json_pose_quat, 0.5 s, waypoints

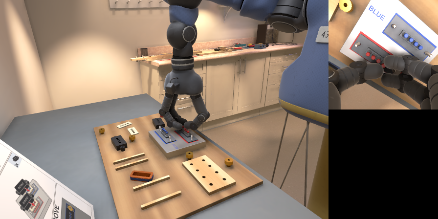R 518 -174 45, 0 0 -100, 60 -80 0, 0, tips 0 -11 159, 15 10 160, -15 8 159. Camera 749 333 319, -30 -89 -36, -94 34 -6
{"arm": {"position": [0.518, -0.174, 0.045], "rotation": [0.002, 0.949, 0.317, 0.000], "gripper": 0.000, "thumb": [0.000, -0.011, 0.159], "index": [0.015, 0.010, 0.160], "middle": [-0.015, 0.008, 0.159]}}

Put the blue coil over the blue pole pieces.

{"arm": {"gripper": 0.008, "thumb": [0.000, -0.016, 0.158], "index": [0.015, 0.015, 0.160], "middle": [-0.015, 0.014, 0.160]}}
